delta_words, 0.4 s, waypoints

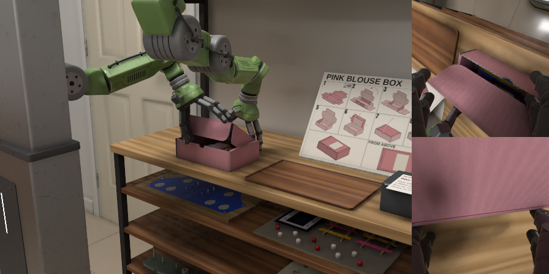R 107 441 1497, -17 96 23, -74 -28 61, 126, tips 18 -75 146, 18 74 147, -18 75 146, -18 -74 147. L -2 363 1360, 49 85 -18, -78 52 34, 126, tips 19 74 147, 18 -74 146, -18 -74 146, -18 74 147. Base. Camera 1266, 0 28 96, 100 1 0

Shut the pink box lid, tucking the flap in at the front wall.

R left 1 down 1 near 1 tipaway 0t500501500i500502499m500500500r500500499 L left 3 down 16 away 6 tipaway 10 cw 2 tipleft 9i500500500m500500500r500496501 B500500500
